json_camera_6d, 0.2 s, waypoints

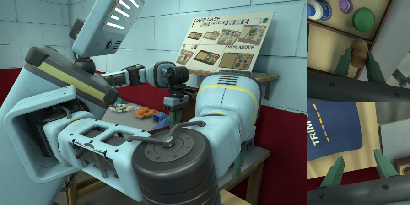R 177 162 560, -3 97 26, -67 -21 72, 60. L 90 92 937, -2 97 25, -67 17 -72, 30. Base. Camera 477, 3 -97 -25
{"right": {"position": [0.177, 0.162, 0.560], "rotation": [-0.745, 0.152, -0.650, -0.667, -0.207, 0.716], "gripper": 0.060}, "left": {"position": [0.090, 0.092, 0.937], "rotation": [0.741, 0.185, -0.646, -0.671, 0.170, -0.721], "gripper": 0.030}, "base": [0.000, 0.000, 0.000]}

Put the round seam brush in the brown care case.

{"right": {"position": [0.177, 0.162, 0.560], "rotation": [-0.745, 0.152, -0.650, -0.667, -0.208, 0.715], "gripper": 0.060}, "left": {"position": [0.119, 0.102, 0.906], "rotation": [0.734, 0.183, -0.654, -0.679, 0.176, -0.713], "gripper": 0.025}, "base": [0.000, 0.000, 0.000]}
